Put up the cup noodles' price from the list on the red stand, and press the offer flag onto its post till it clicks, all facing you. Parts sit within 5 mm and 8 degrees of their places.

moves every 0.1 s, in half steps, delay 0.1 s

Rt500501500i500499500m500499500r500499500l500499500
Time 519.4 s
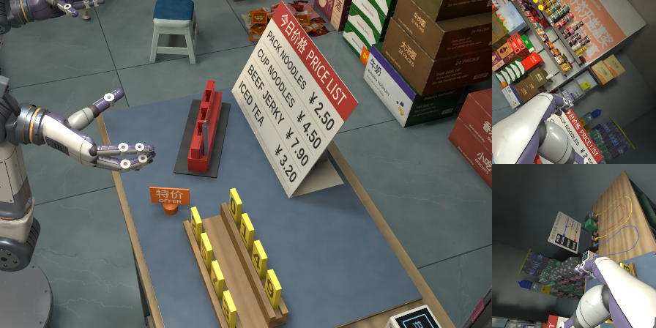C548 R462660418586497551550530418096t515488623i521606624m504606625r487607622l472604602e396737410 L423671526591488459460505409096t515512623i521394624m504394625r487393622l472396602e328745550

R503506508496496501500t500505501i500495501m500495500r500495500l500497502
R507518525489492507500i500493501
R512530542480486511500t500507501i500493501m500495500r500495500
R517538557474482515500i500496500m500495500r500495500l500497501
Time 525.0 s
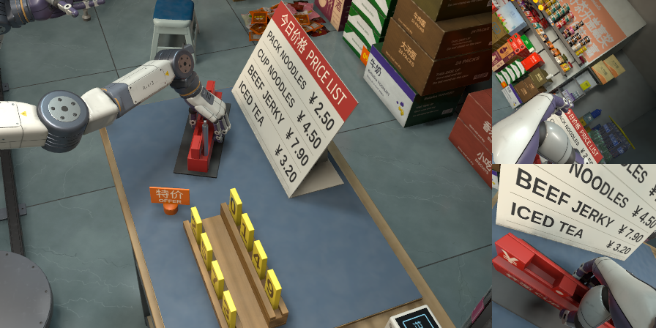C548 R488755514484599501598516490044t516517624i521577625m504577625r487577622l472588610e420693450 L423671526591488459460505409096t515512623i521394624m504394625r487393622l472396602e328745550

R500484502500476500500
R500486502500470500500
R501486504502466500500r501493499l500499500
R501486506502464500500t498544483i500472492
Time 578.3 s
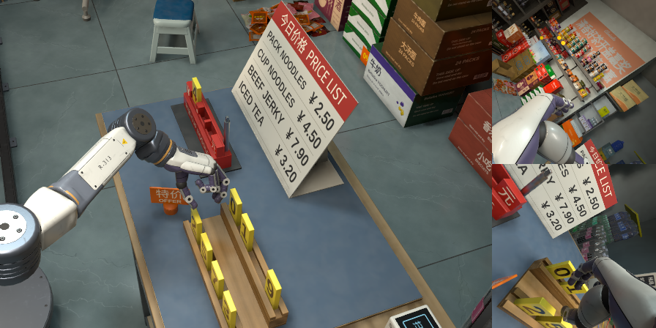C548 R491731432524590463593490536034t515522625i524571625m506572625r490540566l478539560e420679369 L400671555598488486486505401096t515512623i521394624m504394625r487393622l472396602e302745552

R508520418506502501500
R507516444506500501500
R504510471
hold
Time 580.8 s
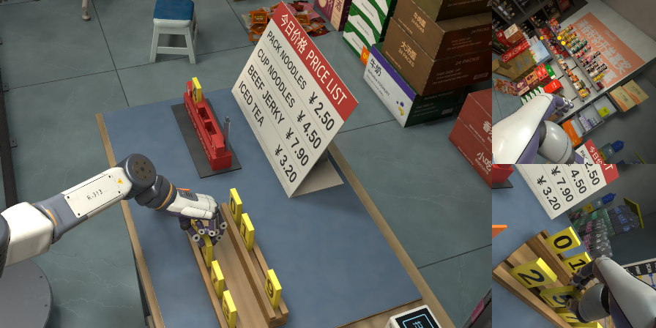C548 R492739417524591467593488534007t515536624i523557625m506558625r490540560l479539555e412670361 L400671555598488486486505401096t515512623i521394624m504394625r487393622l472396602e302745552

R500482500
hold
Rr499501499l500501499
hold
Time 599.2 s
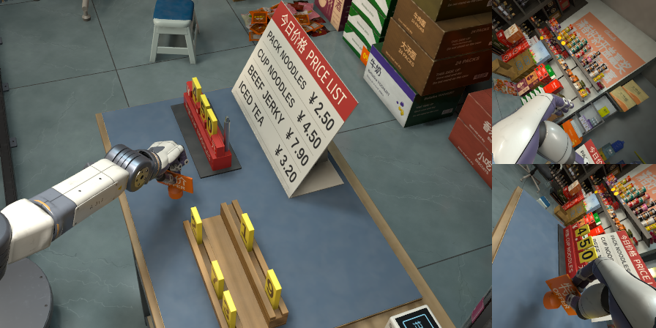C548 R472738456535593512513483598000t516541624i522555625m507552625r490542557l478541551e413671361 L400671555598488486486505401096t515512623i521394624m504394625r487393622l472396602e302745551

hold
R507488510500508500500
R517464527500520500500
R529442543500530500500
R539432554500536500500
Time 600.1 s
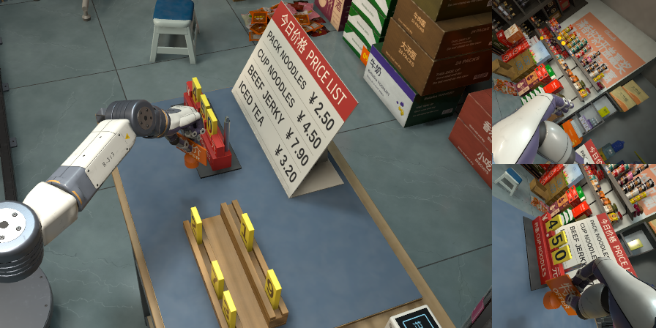C548 R482722469536593500544484588000t516541624i522555625m507552625r490542556l478541551e422679372 L400671555598488486486505401096t515512623i521394624m504394625r487393622l472396602e302745551

R546440564497540503500
R548444565497540503500
R546450564497538503500
R545456561495538502500
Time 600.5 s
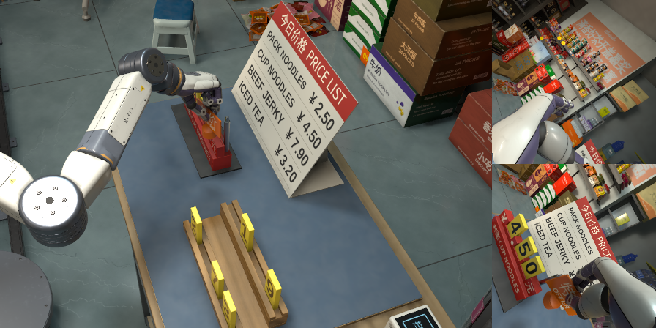C548 R492709481532594489567486573000t516541624i522555625m507552625r490542556l478541551e434685392 L400671555598488486487505401096t515512623i521394624m504394625r487393622l472396602e303745551

R538474552496532500500t504540476i496480490r500501499
R528494541496522500500
R516508522497514501500
Ri494483492m497477485
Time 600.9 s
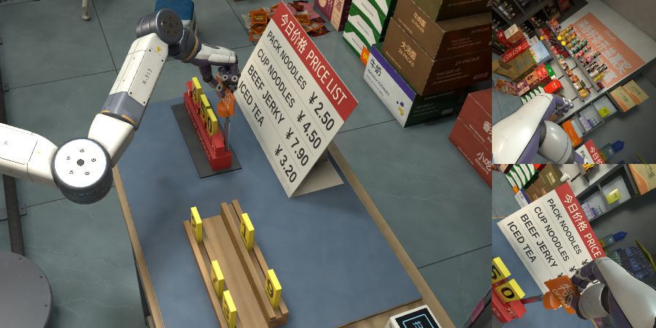C548 R500703491527594479582489557000t516540624i526553625m507552626r490543556l478541551e440684412 L400671555598488486487505401096t515512623i521394624m504394625r487393622l472396602e303745551

R502502501
hold
Ri497480490
Ri497479489
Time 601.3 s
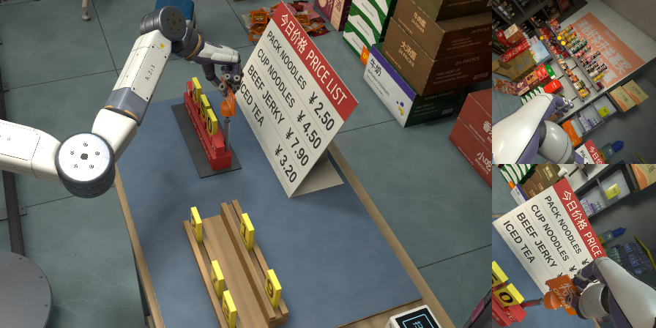C548 R501704492526594478583489554000t515541624i522555625m506552626r490543556l478541551e440684415 L400671554598488486486505401096t515512623i521394624m504394625r487393622l472396602e302745552

R500508500500502500500
R500514500500504500500
R500520500500504500500i495481491
R502520501
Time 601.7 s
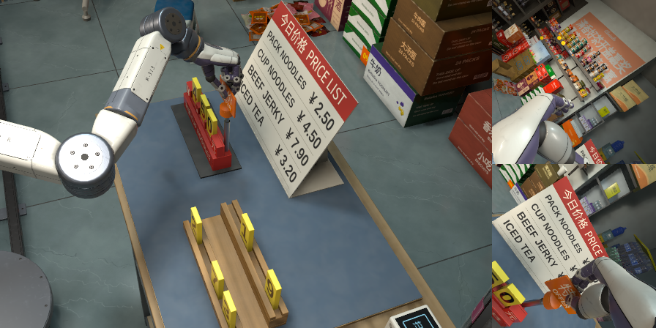C548 R501705492526594478584489553000t515541624i524554625m506552626r490543556l478541551e440685415 L400671555598488486486505401096t515512623i521394624m504394625r487393622l472396602e302745552

R500520500
R500518500i494484492m497477484
R498514499
Ri496482490
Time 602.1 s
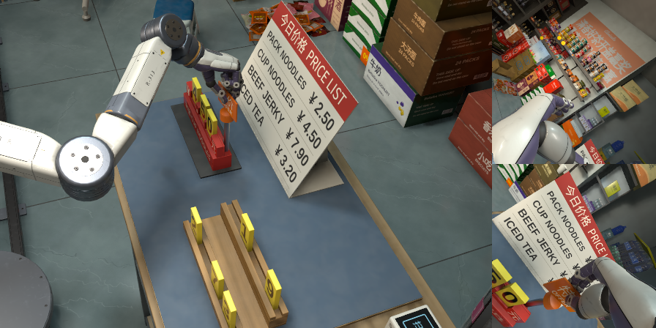C548 R501709492526594478584489552000t515540624i524553625m507552626r490543556l478541551e440687414 L400671555598488486486505401096t515512623i521394624m504394625r487393622l472396602e302745552

Ri500478488m498478485
hold
Rt503540476i498479489
R502504501i497481490
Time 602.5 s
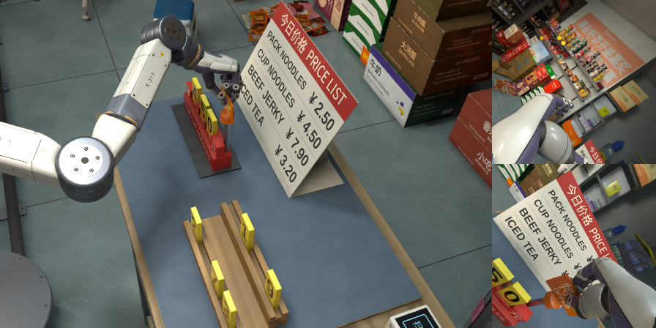C548 R501710492526594478585489552000t516540624i522554625m506551625r490543556l478541551e440687414 L400671555598488486486505401096t515512623i521394624m504394625r487393622l472396602e302745552

R502512501e501498498
R499520502
R499524502
R499532502
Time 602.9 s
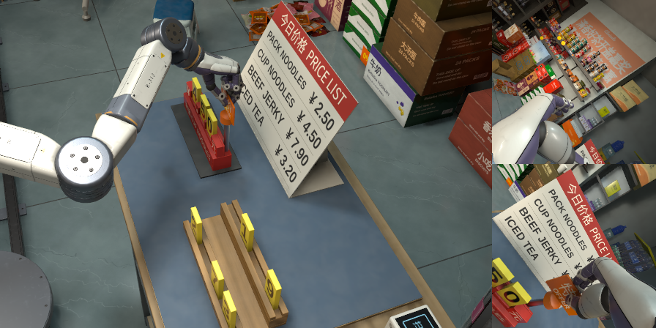C548 R501711492526594478585489552000t515541624i521554625m506551625r490543556l478541551e440687414 L400671554598488486486505401096t515512623i521394624m504394625r487393622l472396602e303745552

R500538500t504539476i498480490
R502542501498500504500t507541474m498479486
R502540501
R502532501
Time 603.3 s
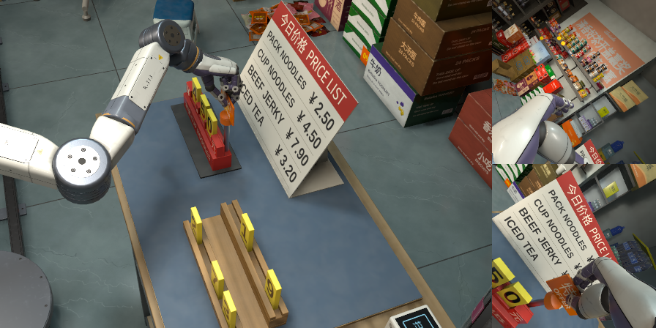C548 R500711492528594479584487552000t515541624i522554625m506552625r490543556l478541551e440687414 L399671554598488486486505401096t515512623i521394624m504394625r487393622l472396602e303745552

R501518503
R501506503
R501494503
R498490504
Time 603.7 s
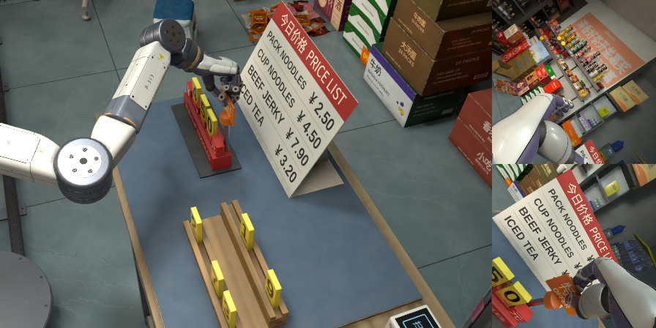C548 R501711492526594478585489552000t516541623i522555625m507552625r490543556l478541551e440687414 L400671554598488486486505401096t515512623i521394624m504394625r487393622l472396602e303745552

R498490504
hold
hold
R498496504t502522490i499489496m498488494
R498500504t499500500i500499500m500499500
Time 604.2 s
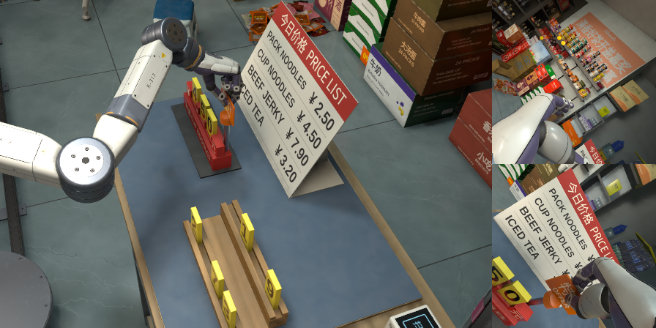C548 R501711492525594477585490552000t517541624i522555625m507552625r490543556l478541551e440687414 L401671554598488486486505401096t515512623i521394624m504394625r487393622l472396602e303745552

Rt500498500i500502500m501502500
Rt500497500i500504500m502504500
R499498502t500491500i500511500m501513499r500499502l500499502
R500492500t500480500i500519500m500520499r501497503l500499504
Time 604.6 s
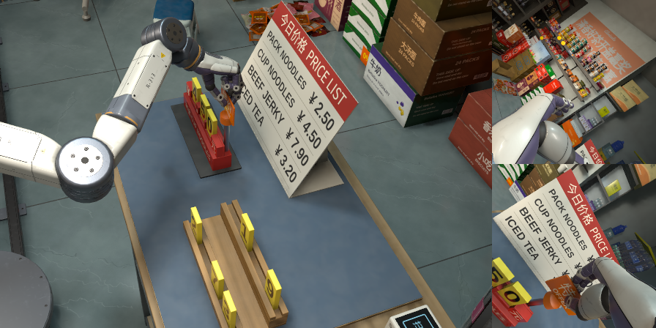C548 R501711492526594478585489552002t516538624i523557625m506554626r490543556l478541551e440687414 L400671554598488486486505401096t515512623i521394624m504394625r487393622l472396602e303745552

R500474500t499484500i500513500m500516500r500498506l500499503
R496456498t499491500m500508500r500499504l501499505
R477440488i501500500m500501500
R453434477r500500502l501499503e502472477
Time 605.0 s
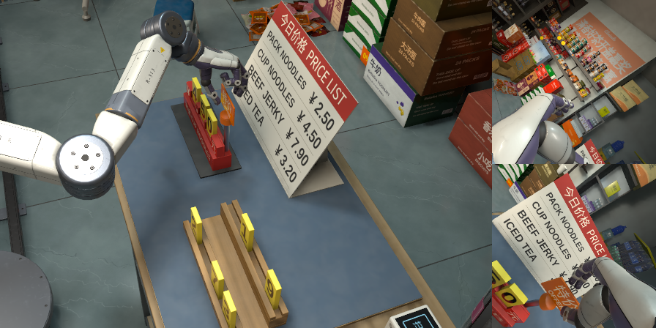C548 R501707493526594478585489552037t516521624i523574625m506573625r490540561l478540555e440685415 L400671555598488486486505401096t515512623i521394624m504394625r487393622l472396602e303745552

R434438467r500500502l500500502e498474464
R425446463r500500502e496480463
R425458463r500500502l500500501e496482465
R431466468r500500502
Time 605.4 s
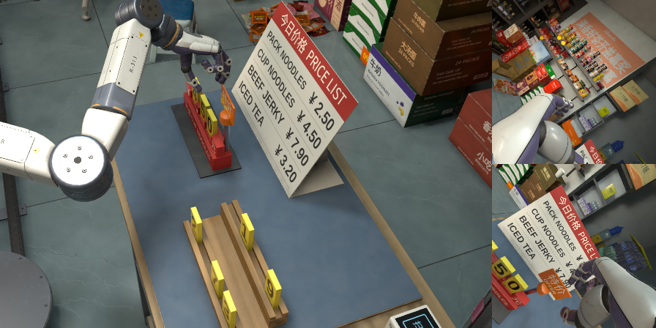C548 R488693487526594478584489552038t515520624i524573625m507573625r490540564l478539559e440681408 L400671554598488486486505401096t515512623i521394624m504394625r487393622l472396602e302745552

R444480473
R459490480r500500501
R476500490
hold
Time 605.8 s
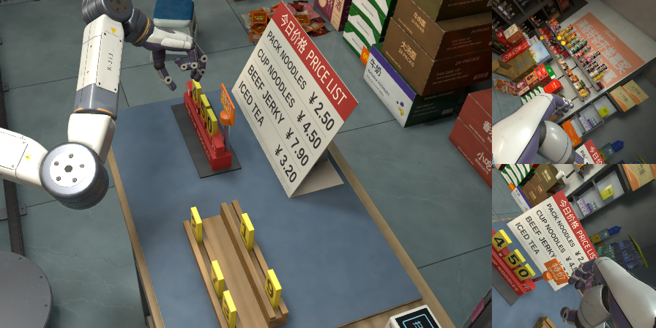C548 R477689482526594478584489552038t515520624i524573625m507573625r490540566l478539560e439679403 L400671555598488486486505401096t515512623i521394624m504394625r487393622l472396602e303745552

hold
hold
hold
hold
